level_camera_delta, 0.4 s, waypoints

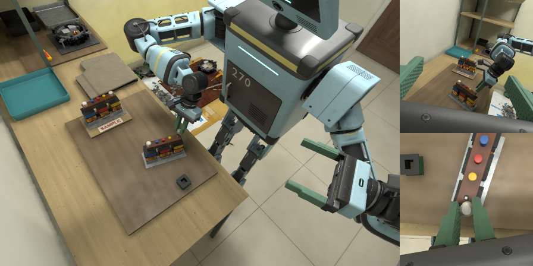R -9 728 537, -22 94 -27, -79 0 61, 17. L 252 404 228, -86 7 51, 51 1 86, 110. Base. Camera 1709, 8 81 58, 100 -10 0

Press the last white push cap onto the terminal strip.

R500503499500500500492 L500500500 B500500500
